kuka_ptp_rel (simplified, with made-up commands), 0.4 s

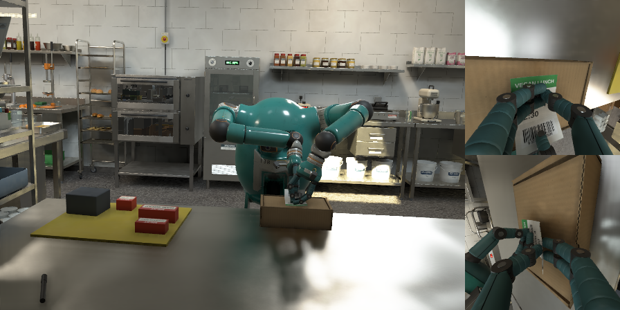R joints 99 24 -78 100 -141 90 97, 538 73 104, 71 2 -70, -70 -2 -71, 0, tips 0 -7 145, 12 6 146, -12 6 146. L joints 114 45 -107 68 135 -54 121, 609 70 89, 4 -40 -91, 2 -91 41, 0, tips 0 6 145, 12 -2 145, -12 -1 144. Torso joints 449. Base. Camera 2175 -30 530, -98 -8 -18, -9 100 3

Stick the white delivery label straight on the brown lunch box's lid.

R: PTP_REL {A1 -0.10, A2 0.11, A3 -0.03, A4 0.95, A5 -0.09, A6 0.62, A7 0.54}
R: GRIP(5.0)
R: SET_thumb({thumb_x 0.0, thumb_y -10.1, thumb_z 1.6})
R: SET_index({index_x 0.0, index_y 7.9, index_z 0.7})
R: SET_middle({middle_x 0.0, middle_y 8.3, middle_z 0.7})
L: PTP_REL {A1 -0.06, A2 -0.03, A3 0.00, A4 0.03, A5 -0.06, A6 0.09, A7 0.02}
L: GRIP(0.2)
L: SET_middle({middle_x 0.0, middle_y -1.0, middle_z -0.2})
